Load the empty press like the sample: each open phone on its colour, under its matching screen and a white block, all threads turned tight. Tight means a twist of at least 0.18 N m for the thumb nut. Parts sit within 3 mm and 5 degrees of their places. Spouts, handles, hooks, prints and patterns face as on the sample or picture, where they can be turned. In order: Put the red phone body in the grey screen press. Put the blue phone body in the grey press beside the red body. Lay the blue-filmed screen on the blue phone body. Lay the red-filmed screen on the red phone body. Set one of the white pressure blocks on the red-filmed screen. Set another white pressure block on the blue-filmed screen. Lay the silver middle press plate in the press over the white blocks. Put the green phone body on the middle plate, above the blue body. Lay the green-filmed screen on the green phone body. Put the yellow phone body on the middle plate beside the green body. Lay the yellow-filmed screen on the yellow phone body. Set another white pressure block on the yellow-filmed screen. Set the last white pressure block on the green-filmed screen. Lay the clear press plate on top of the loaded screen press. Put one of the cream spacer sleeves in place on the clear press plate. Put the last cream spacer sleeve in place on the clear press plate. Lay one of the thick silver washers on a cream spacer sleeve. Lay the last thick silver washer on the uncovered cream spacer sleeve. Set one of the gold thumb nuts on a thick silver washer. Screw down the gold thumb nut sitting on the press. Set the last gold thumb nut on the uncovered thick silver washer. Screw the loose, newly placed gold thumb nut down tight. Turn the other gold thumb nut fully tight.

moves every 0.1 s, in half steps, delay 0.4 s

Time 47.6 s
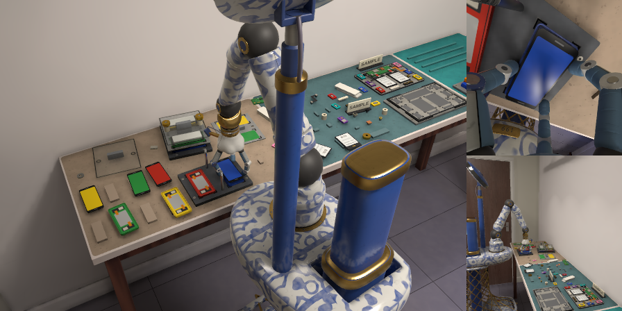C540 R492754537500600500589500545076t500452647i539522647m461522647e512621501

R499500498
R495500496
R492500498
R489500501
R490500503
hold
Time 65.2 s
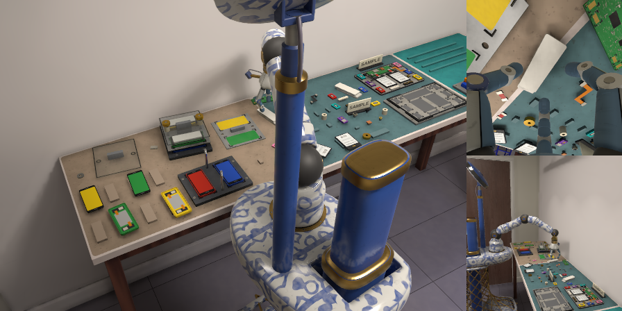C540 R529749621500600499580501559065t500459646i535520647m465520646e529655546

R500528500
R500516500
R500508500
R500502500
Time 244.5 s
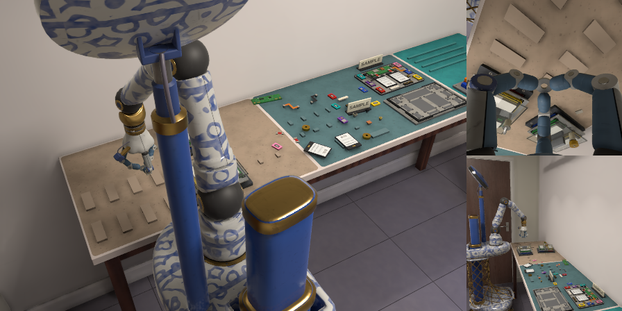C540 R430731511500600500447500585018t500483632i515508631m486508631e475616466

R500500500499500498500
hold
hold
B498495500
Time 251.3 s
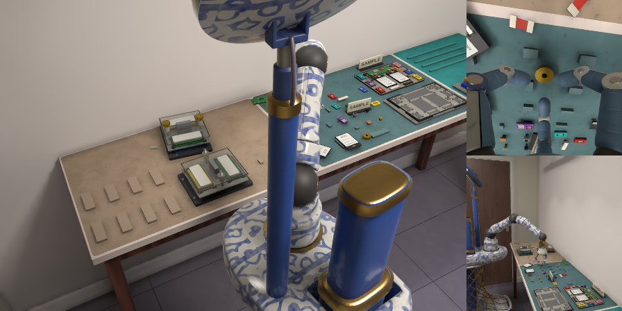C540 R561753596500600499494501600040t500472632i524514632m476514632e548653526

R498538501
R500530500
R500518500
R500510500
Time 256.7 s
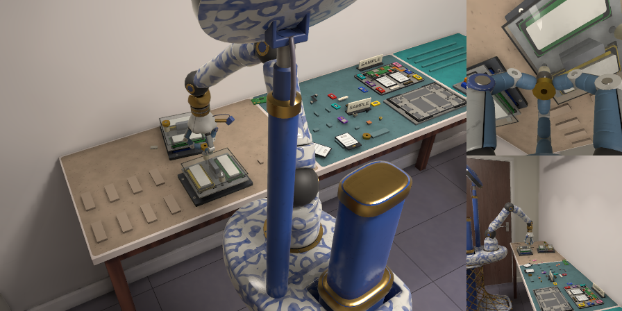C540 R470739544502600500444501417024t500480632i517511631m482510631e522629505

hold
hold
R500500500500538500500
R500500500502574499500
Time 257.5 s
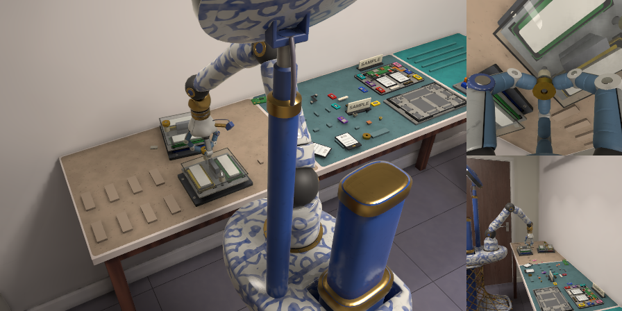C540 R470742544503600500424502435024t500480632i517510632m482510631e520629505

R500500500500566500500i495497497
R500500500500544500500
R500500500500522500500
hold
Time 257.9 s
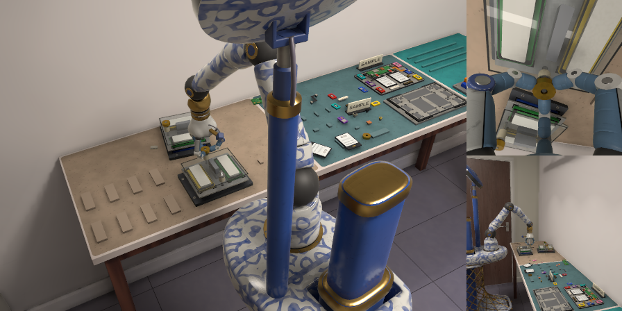C540 R470742544502600500400502497024t500481631i517510631m482511631e516628501

hold
R500498500t500502499i496498498m504497498
Rt500501499i499499499m501499499
R500498500t500499500i501500500m499500500
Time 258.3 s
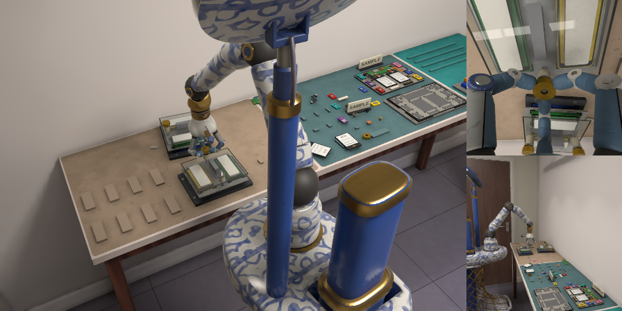C540 R470742544503600500402503517024t500481631i517510631m483511631e514628501

R500496500502498499500t500499500i501501500m499501500
R500494500500486500500t500498500i501501500m498501500
R500492500501470502500t500498500i502501500m498501500
R502490499501448502500t500493501i505503500m495503500
R502488499498430501500t500489503i510505504m490505504
R500488500498416501500t500487507i514508511m486508511
R500490500498410501500t500482514i516509514m487507513
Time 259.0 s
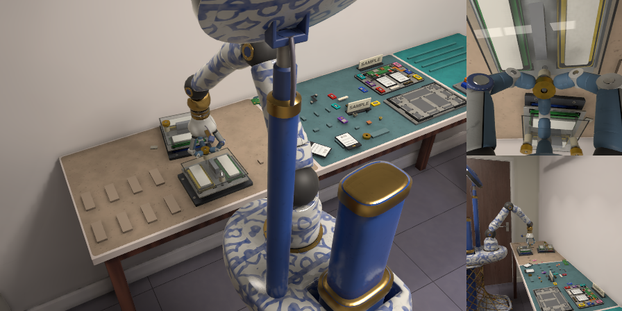C540 R470741544503600500400503509028t500478632i519512632m481512632e515627500

R500492500498414501500t500482512i516509511m484509511
R500496500498422501500
R500498500500440500500
R500498500500460500500
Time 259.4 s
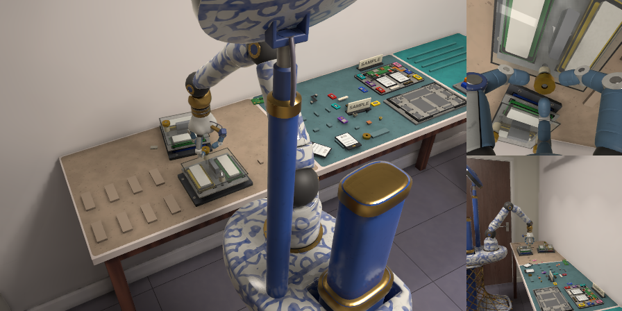C540 R470739544501600500411501455054t500466637i530518639m470518639e520627502

R496500493500480500500t500499499
R493500488
R488500482
R490500481
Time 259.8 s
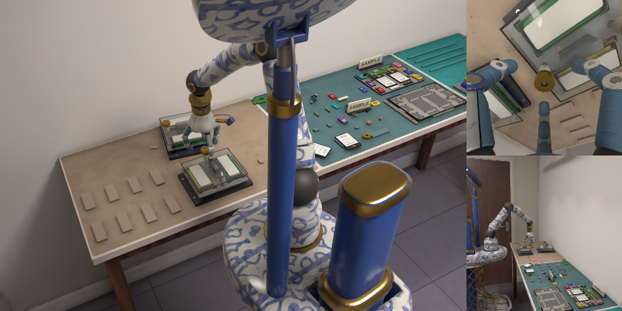C540 R470738544501600500446500416083t500451647i543525647m457525647e523628504

R492500484
R494498489
R497498495
R499500498
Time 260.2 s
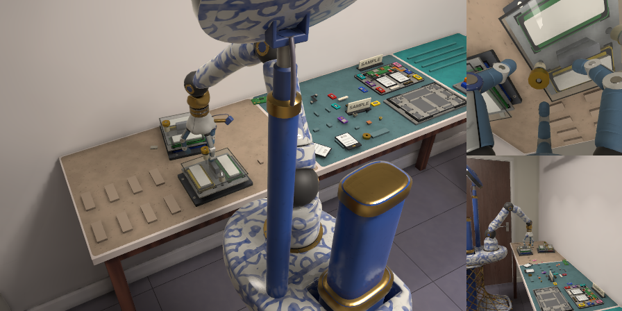C540 R468738541501600500450501413084t500450647i543525647m457525647e522627502

hold
hold
R501500493
R502500483
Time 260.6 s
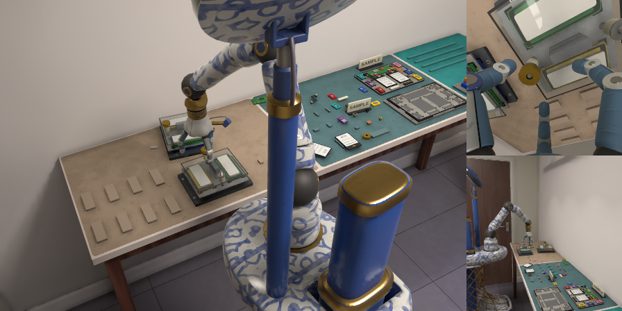C540 R467738539501600500450501413084t500450647i543525647m457525647e521627502

R506500474
R508500473
R503500471
R496500471
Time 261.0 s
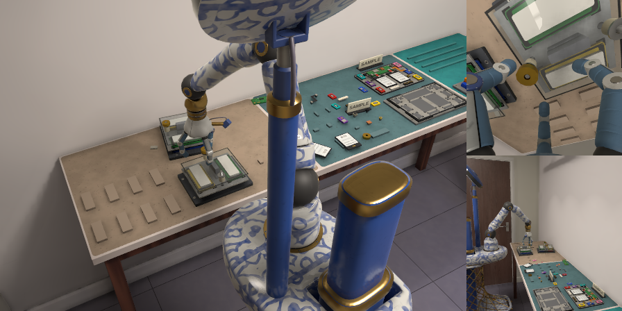C540 R467738537501600500450501413084t500450647i543525647m457525647e521626501

R487500475t500504500
R476498481
R470500491t500505500
R467500502t500504500
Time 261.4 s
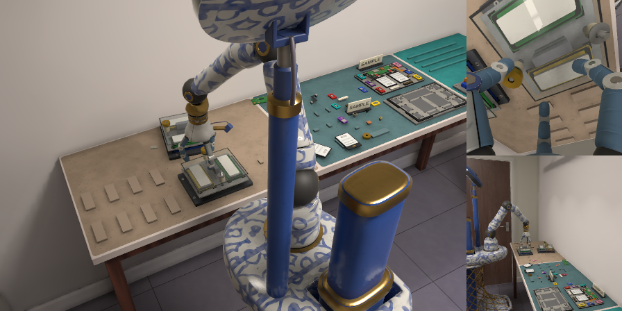C540 R468738531501600500450501413086t500447647i543525647m457525647e521624497

R468500512
R476500519t500498500
R485500524
R493502529t500496501
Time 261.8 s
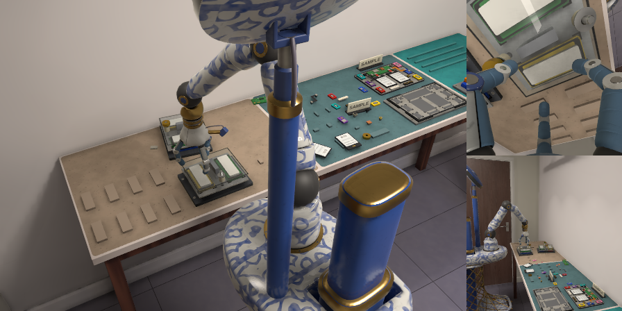C540 R463738528501600500449501414082t500454646i543525647m457525647e519625498

R504502529t500494501
R514500526t500492501
R522500520t500491500
R530500514t500491500
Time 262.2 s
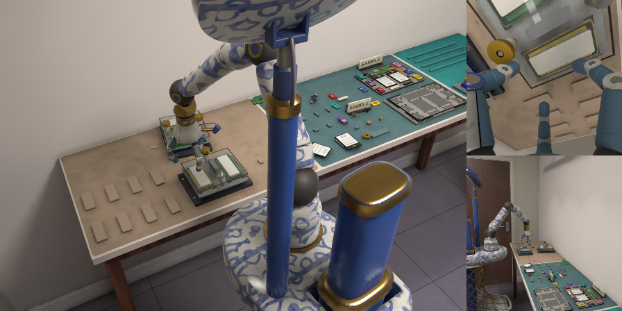C540 R459738533501600500450501413080t500456646i543525647m457525647e517628501

R535500502
R529500491
R524500485
R516498480t500502500
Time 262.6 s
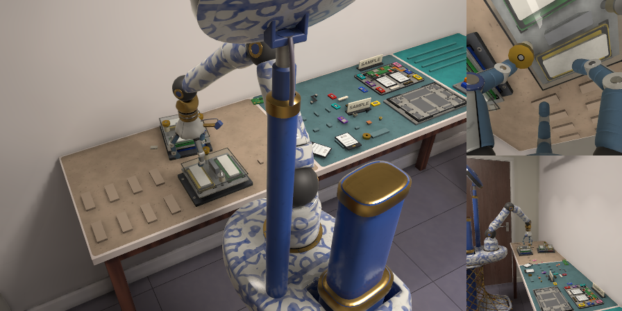C540 R463738538501600500451500413085t500448647i543525647m457525647e519628503

R509498475t500504500e510492490
R501500472e506494490
R490500473t500505500
R481500476
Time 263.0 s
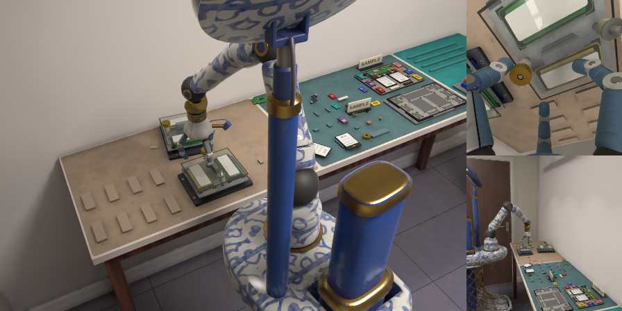C540 R468738535501600500450501413087t500446647i543525647m457525647e521625499

R475500486t500506500
R469500496
R466500509
R473502517
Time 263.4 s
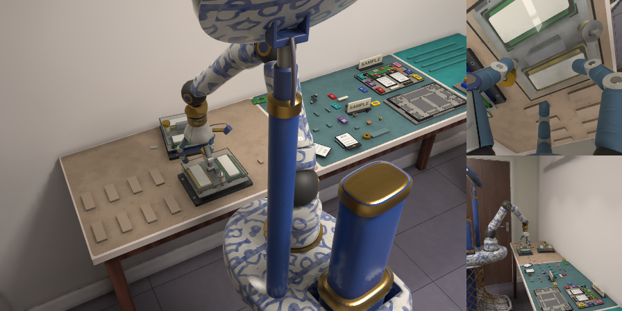C540 R467738529501600500449501414086t500448647i543525647m457525647e521624497

R482500521t500498500
R491500525t500496500
R499500528
R509500529t500493500
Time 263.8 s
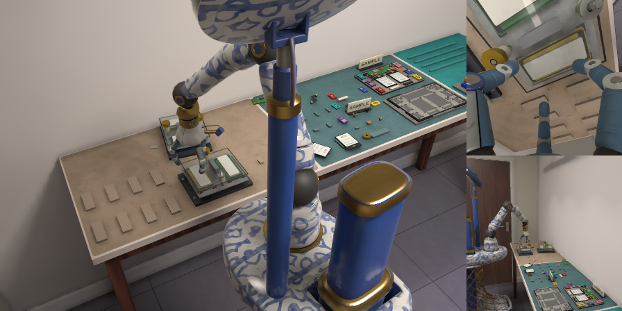C540 R461738530501600500450501414081t500455647i543525647m457525647e518627500

R519500524t500492500
R527500517t500491500
R532500505t500492500
R534500496t500496500
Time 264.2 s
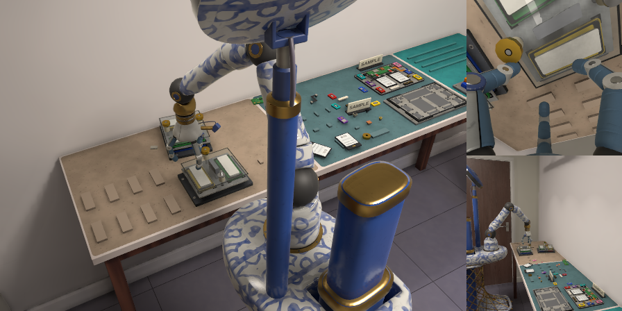C540 R460738535501600500450500413081t500455646i543525647m457525647e518629503

R527500488
R519500481t500501500
R510498476t500503500
R504500473t500504500
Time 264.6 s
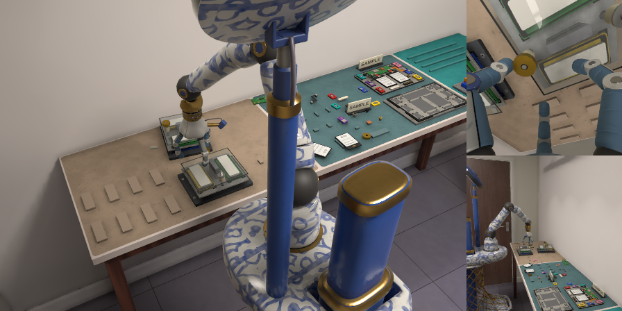C540 R466738537501600500450500413087t500446646i543525647m457525647e521628502

R495500473
R485500476t500506501
R477500483
R470500491t500506500
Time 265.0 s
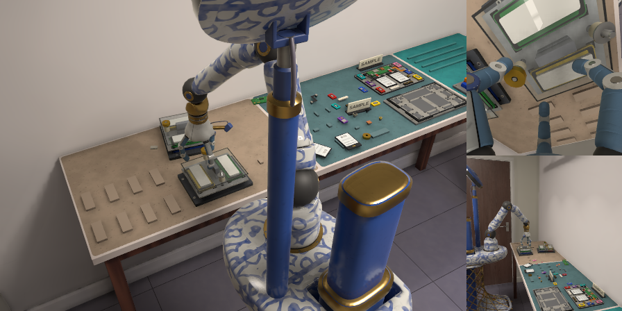C540 R469738532501600500450501413087t500446646i543525647m457525647e522625499

R465500503t500505500
R469502514
R479500520t500499500
R485500524t500497500
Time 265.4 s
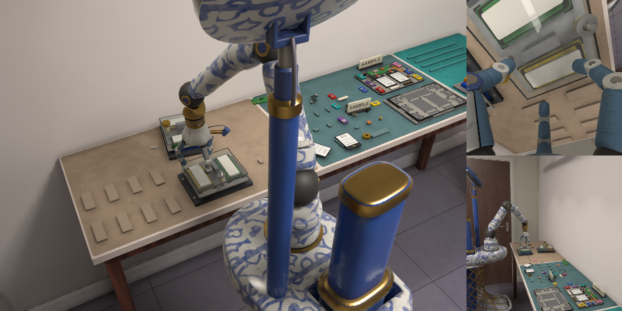C540 R465738528501600500449501414083t500452647i543525647m457525647e520625498

R494500526t500495500
R505500527t500494500
R516500526t500492500
R525500521500500500500t500491500
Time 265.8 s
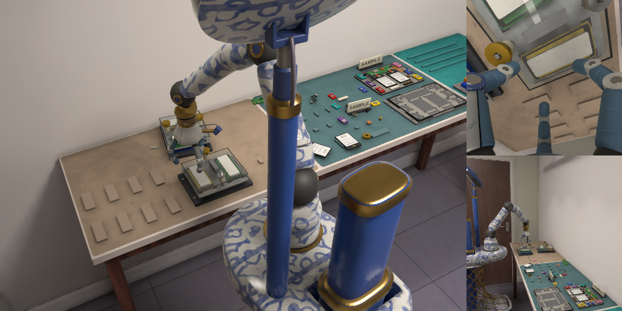C540 R459738532501600500450501414080t500456647i543525647m457525647e517628501

R530500514
R535500502t500494500
R531498490
R523500483t500499500
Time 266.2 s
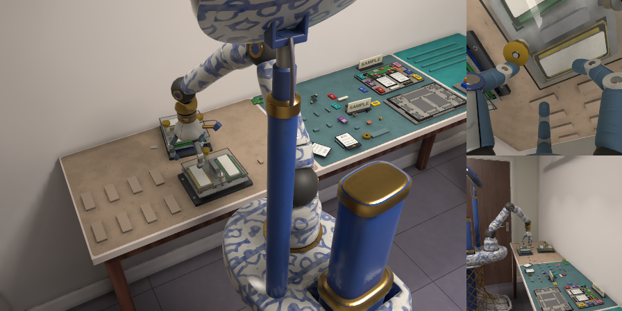C540 R461739537501600500451500413083t500451647i543525647m457525647e518629504

R516500478t500502500
R507498476t500504500
R498498471
R489500474t500505500
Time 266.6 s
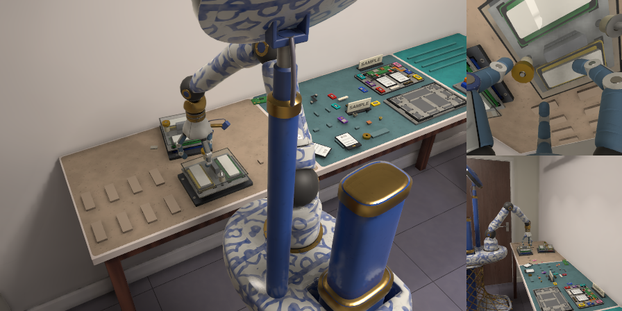C540 R468739536501600500450500413087t500446647i543525647m457525647e522627501

R480500479t500506500
R471500484
R461500487t500506500
R456502490t500504500
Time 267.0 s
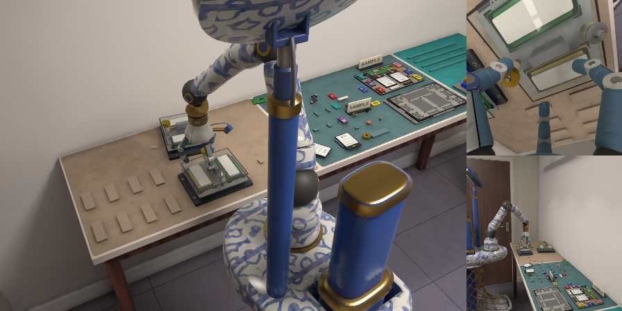C540 R468739530501600500450500413087t500446647i543525647m457525647e522625498

R471502493t500501500
Rt500498500
R500498500
hold
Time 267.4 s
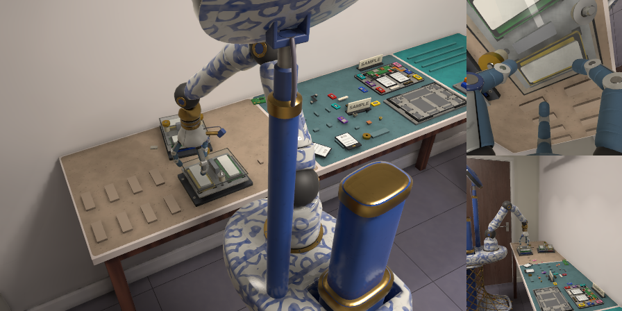C540 R461739527501600500450501414083t500452647i543525647m457525647e517626499

hold
R500486500t500501500i499499500m501500500
R504474503t500507498i494497499m506497499
R520472508500506500500t500512493i490494493m510494493
R540478515500514500500t500512491i490494491m510494492
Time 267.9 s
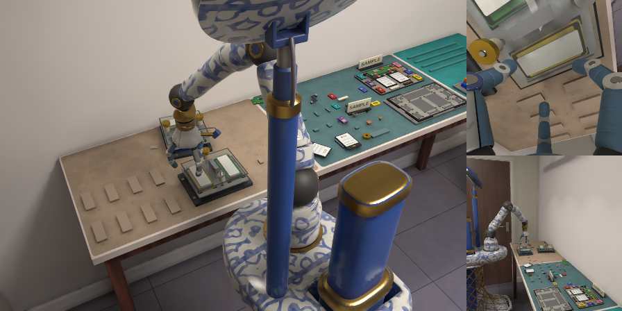C540 R459739526501600500450500413084t500451647i543525647m457525647e517626499

R569482527500522500500t500511489i490494488m510494488
R594486536500530500500t500510492i492495493m508495493
R608490542500536500500t500508498i493496499m507496499
R616492543500538500500t500495504i499500498m501500498
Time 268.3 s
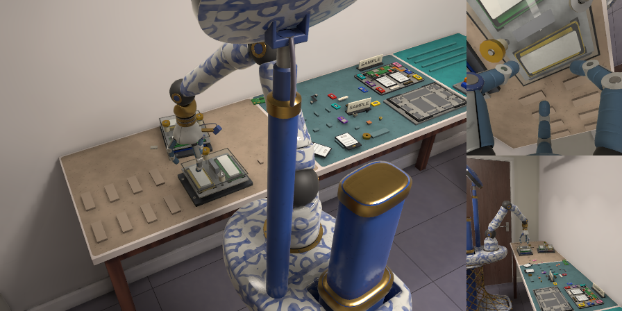C540 R463734528501600500447500415066t500460643i536521643m464521644e521623495

R615494541499536498500t500496501i498499497m502499497
R616496543499538498500t500497497i500500497m500500496
R616498543499538498500t500504495i498499498m501499498
R616500543501536497500t500505497i499499500m501499500
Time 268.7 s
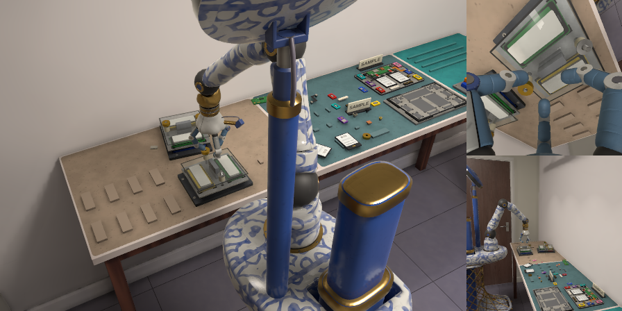C540 R484731536500600500428500430044t500471635i526515636m473515636e530619488

R617500542501538497500t500507497i490494495m510494495
R617502542500538500500t500500499i499500500m501499500
R617502542500538500500t500502499i497498499m503498499
R616504540501538497500t500499501i504502502m496502502e541514521
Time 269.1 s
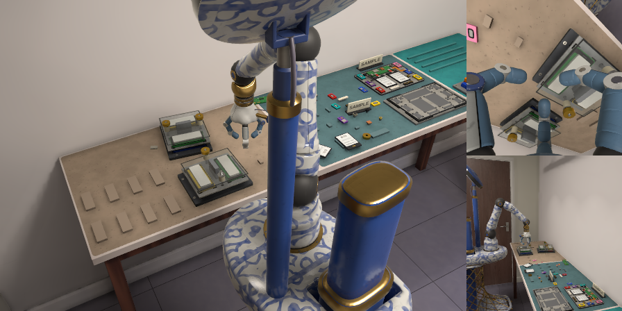C540 R509730545500600499411500454045t500468633i525515632m474515633e536619486

R614506539501538497500
R616508540501536497500
R616510540502536499500i502501501
R616512538502538499500
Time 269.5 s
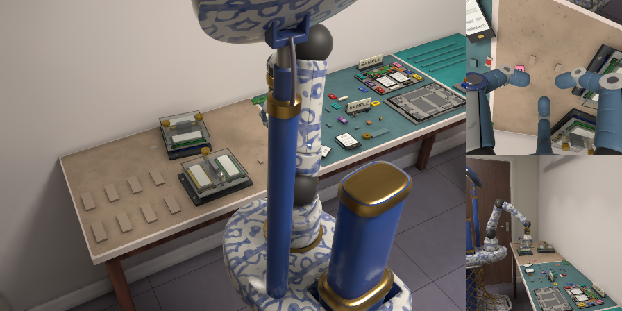C540 R535731554499600499402499481036t500472631i521513631m478512631e544621490

R616514538501538497500
R616516540501538497500
R616520538502536499500
R615524536502536499500
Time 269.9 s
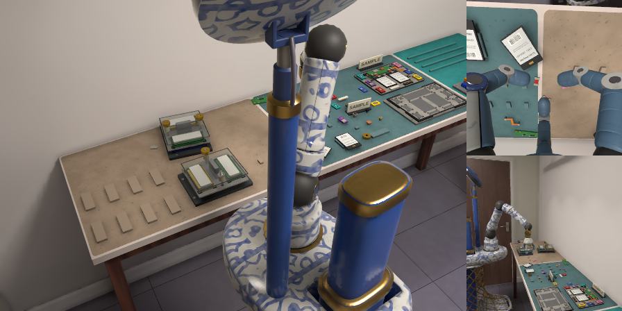C540 R561733563499600499400499510040t500471632i524514632m476514632e554626497

R615532536501538497500
R607540536499536498500
R594550532502530499500
R575556526502524499500
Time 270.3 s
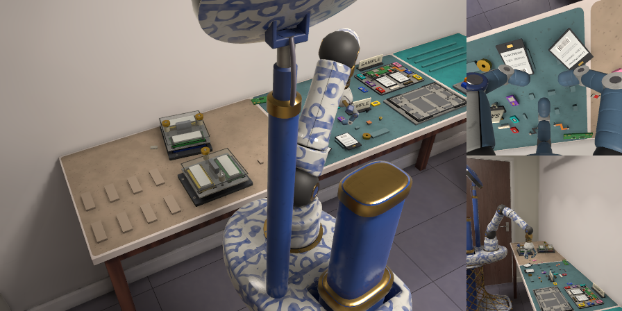C540 R587737571499600499407500538041t500471632i524514633m476514632e565637506

R544550515502514499500
R518538508502506499500
R504518503
R499506503501500497500
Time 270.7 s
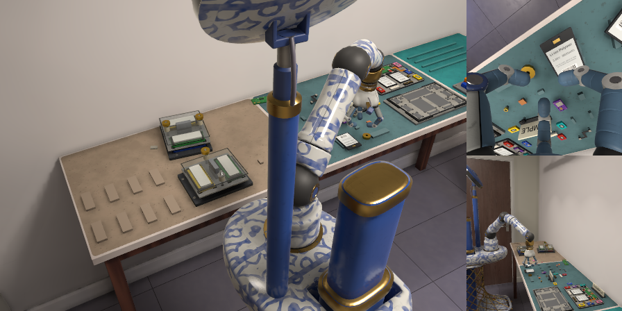C540 R610746578499600499420500560041t500471632i524514633m476514632e575654514

hold
R498498501
hold
hold
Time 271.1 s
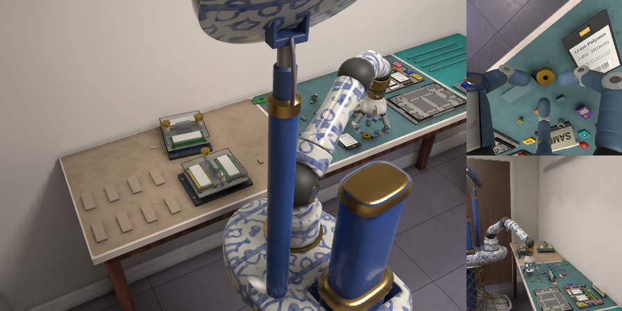C540 R614753580499600499423500564041t500471632i524514633m476514632e577658516

R498512501
R499524503
R499532503
R498534501
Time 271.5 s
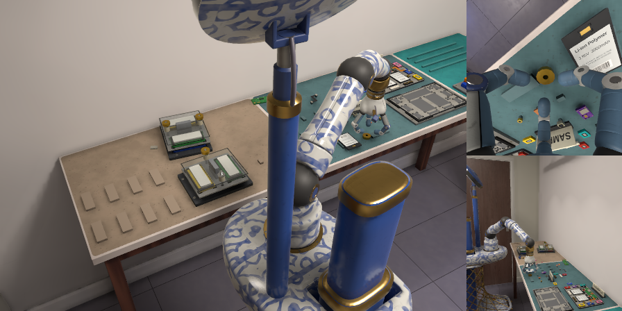C540 R614753580500600499423501564041t500471632i524514633m476514632e577657516

R498528501
R500518500
R500510500
hold
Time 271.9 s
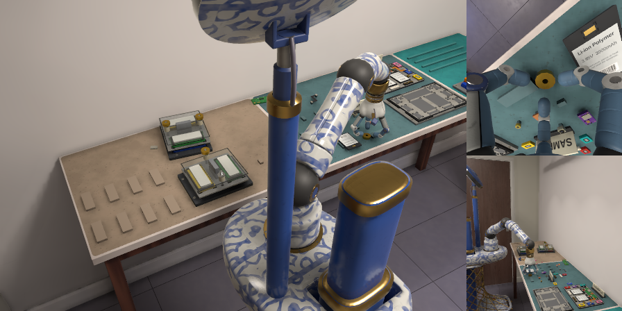C540 R614759580500600499423501564041t500471632i524514633m476514632e578661518

hold
hold
Rt500507500i495497500m505498500
Rt500512500i490494500m509495500
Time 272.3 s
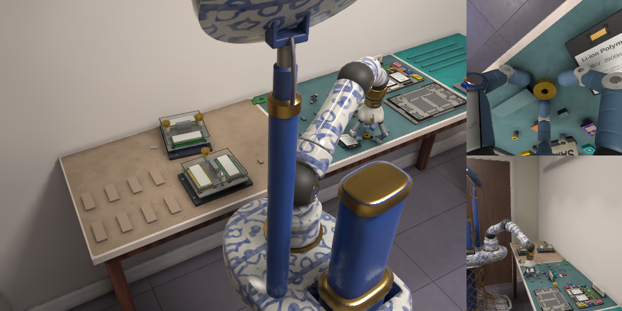C540 R614762580500600499423501564041t500471632i524514633m476514632e578662518

Rt500503500i497498500m503498500
Rt500501499i497498498m503498499
Rt500502498i495497496m505497497
Rt500505497i493496495m507496496
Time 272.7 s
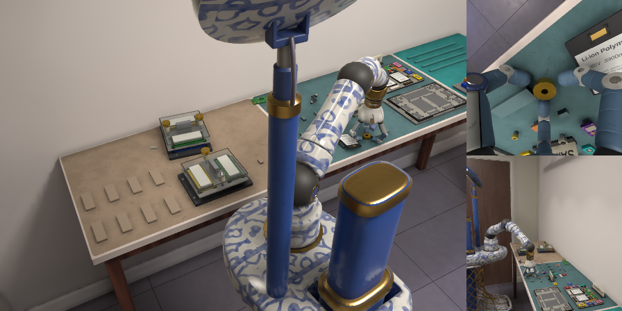C540 R614762580500600499423501564036t500475632i523513633m478513632e578662518

Ri494497497
Rt500503499m505498498
R500496500i496498498
R500492500
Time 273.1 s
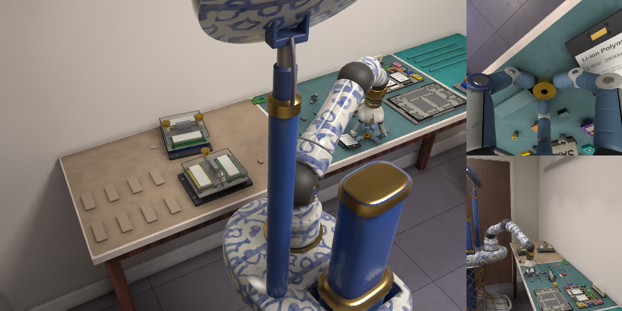C540 R614762580500600499423501564025t500479632i518510631m482510632e578662518

R500486500
R500480500m505497497
R496470497
R493462495501498502500
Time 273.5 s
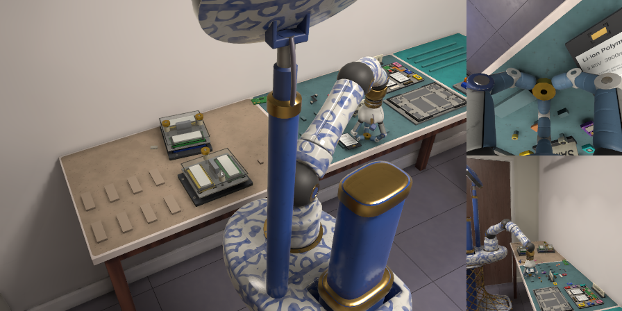C540 R614762580500600499423501564024t500480632i517509631m482510632e578662518

R476450488501490502500
R449434477500480500500t500504498i495498498m506497497
R424430464500470500500i494498498
R408442454500464500500
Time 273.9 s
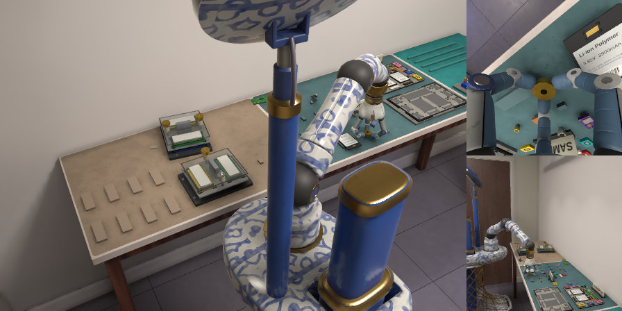C540 R613756580500600499423500564024t500480632i517509631m482510632e577658516

R399456452498462501500
R396464449498460501500
R393470448498460501500
R390476447498458501500
